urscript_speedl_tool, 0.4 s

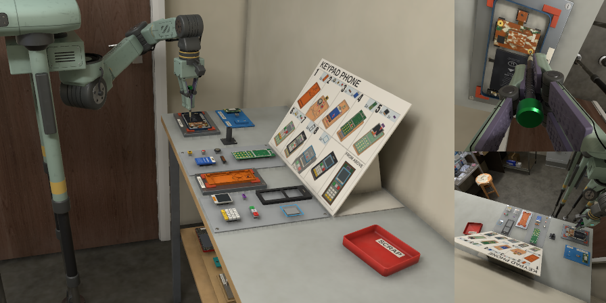R -109 485 1412, 0 100 0, -84 0 -54, 6. Base. Camera 1420, 1 42 91, 100 -3 0

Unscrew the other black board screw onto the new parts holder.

speedl(in_tool([0.009, -0.012, 0.000, 0.00, 0.01, 2.21]), a=5)
rq_move(254)
set_base([0.000, 0.000, 0.000])
